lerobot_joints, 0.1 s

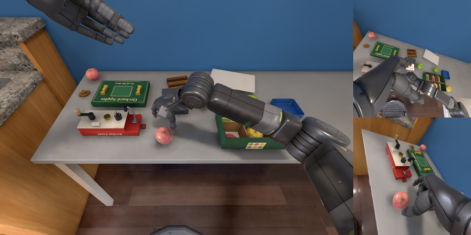R joints 68 22 -69 101 55 -68 30, 477 48 118, -4 8 -100, 71 71 3, 54, tips 15 0 125, 15 93 125, 6 44 74, -10 40 66, -22 39 60. L joints 91 42 -39 113 85 -95 111, 434 98 449, 3 -81 -59, -89 -28 35, 96, tips 15 12 123, 21 -106 124, 4 -106 125, -13 -107 122, -28 -104 102. Torso joints 283. Base. Head 0 46. Camera 97 2 571, 66 0 -75, 0 -100 0
{"right_j1.pos": 68.2, "right_j2.pos": 21.9, "right_j3.pos": -69.0, "right_j4.pos": 100.8, "right_j5.pos": 55.0, "right_j6.pos": -67.9, "right_j7.pos": 29.6, "right_grip.pos": 56, "right_thumb_x.pos": 15.4, "right_thumb_y.pos": -0.2, "right_thumb_z.pos": 124.8, "right_index_x.pos": 15.2, "right_index_y.pos": 93.4, "right_index_z.pos": 125.5, "right_middle_x.pos": 6.2, "right_middle_y.pos": 43.7, "right_middle_z.pos": 74.1, "right_ring_x.pos": -9.6, "right_ring_y.pos": 40.3, "right_ring_z.pos": 65.8, "right_little_x.pos": -21.7, "right_little_y.pos": 38.8, "right_little_z.pos": 59.7, "left_j1.pos": 91.1, "left_j2.pos": 42.1, "left_j3.pos": -39.0, "left_j4.pos": 113.5, "left_j5.pos": 85.3, "left_j6.pos": -95.3, "left_j7.pos": 111.4, "left_grip.pos": 100, "left_thumb_x.pos": 15.0, "left_thumb_y.pos": 12.0, "left_thumb_z.pos": 123.1, "left_index_x.pos": 21.1, "left_index_y.pos": -105.7, "left_index_z.pos": 124.2, "left_middle_x.pos": 4.0, "left_middle_y.pos": -106.2, "left_middle_z.pos": 125.3, "left_ring_x.pos": -12.6, "left_ring_y.pos": -106.9, "left_ring_z.pos": 121.5, "left_little_x.pos": -28.1, "left_little_y.pos": -104.4, "left_little_z.pos": 102.2, "t1.pos": 283.2, "forward.pos": 0.0, "left.pos": 0.0, "turn_left.pos": 0.0, "pan.pos": -0.1, "tilt.pos": 45.7}

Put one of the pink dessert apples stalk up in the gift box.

{"right_j1.pos": 65.4, "right_j2.pos": 21.6, "right_j3.pos": -70.3, "right_j4.pos": 99.6, "right_j5.pos": 51.9, "right_j6.pos": -65.1, "right_j7.pos": 29.3, "right_grip.pos": 56, "right_thumb_x.pos": 15.4, "right_thumb_y.pos": -0.3, "right_thumb_z.pos": 124.8, "right_index_x.pos": 15.2, "right_index_y.pos": 93.6, "right_index_z.pos": 125.5, "right_middle_x.pos": 6.3, "right_middle_y.pos": 43.5, "right_middle_z.pos": 73.7, "right_ring_x.pos": -9.7, "right_ring_y.pos": 40.4, "right_ring_z.pos": 65.9, "right_little_x.pos": -21.6, "right_little_y.pos": 38.7, "right_little_z.pos": 59.7, "left_j1.pos": 91.1, "left_j2.pos": 42.1, "left_j3.pos": -39.0, "left_j4.pos": 113.5, "left_j5.pos": 85.3, "left_j6.pos": -95.3, "left_j7.pos": 111.5, "left_grip.pos": 100, "left_thumb_x.pos": 15.0, "left_thumb_y.pos": 12.0, "left_thumb_z.pos": 123.1, "left_index_x.pos": 21.1, "left_index_y.pos": -105.6, "left_index_z.pos": 124.2, "left_middle_x.pos": 4.0, "left_middle_y.pos": -106.2, "left_middle_z.pos": 125.3, "left_ring_x.pos": -12.6, "left_ring_y.pos": -106.9, "left_ring_z.pos": 121.5, "left_little_x.pos": -28.1, "left_little_y.pos": -104.4, "left_little_z.pos": 102.2, "t1.pos": 283.3, "forward.pos": 0.0, "left.pos": 0.0, "turn_left.pos": 0.0, "pan.pos": -0.1, "tilt.pos": 45.8}
